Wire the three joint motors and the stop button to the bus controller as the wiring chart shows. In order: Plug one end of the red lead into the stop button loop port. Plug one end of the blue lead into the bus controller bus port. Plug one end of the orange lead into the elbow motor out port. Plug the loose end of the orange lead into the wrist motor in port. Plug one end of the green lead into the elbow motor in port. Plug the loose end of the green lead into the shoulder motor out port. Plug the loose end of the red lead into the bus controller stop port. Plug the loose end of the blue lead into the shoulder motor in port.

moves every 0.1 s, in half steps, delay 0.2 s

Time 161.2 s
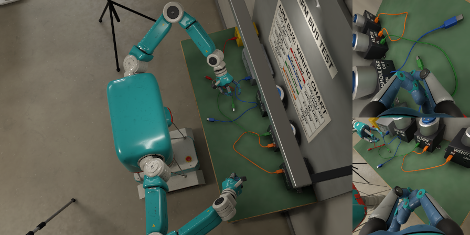C569 R522848307528567569514568428019t500509611i482500573m500541623r513500596e443819236 L521876414534573440407517469019t500492610i483500575m500459623r513500596e459797487

Rt500514480 L497516494508502498500
L499506495t500485480
Rt500513483
Lt500486482
Rt500514482
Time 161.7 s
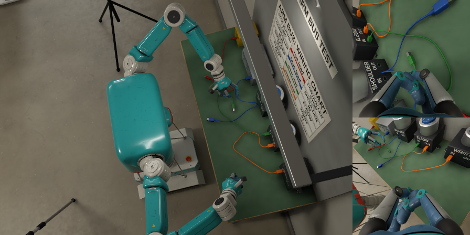C569 R522848308528567569514568428019t500509610i482500573m500541623r513500596e443819236 L520881414535577446407522472019t500491611i483500575m500459623r513500596e461793481

Rt500514481 L499500497
Rt500514480 L499510486t500486480
L499520474t500485479
Rt500513483 L499526469500502500500
L497524473t500486482
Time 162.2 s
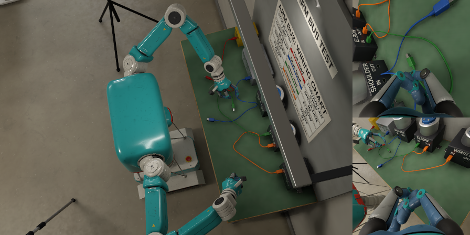C569 R522848308528567569514568428019t500509610i482500573m500541623r513500596e443819236 L520884411535577446407522472019t500492611i483500575m500459623r513500596e463794478

Rt500514482 L497514485
Rt500514481
Rt500514480 Lt500485480
hold
Rt500514483 Lt500486482
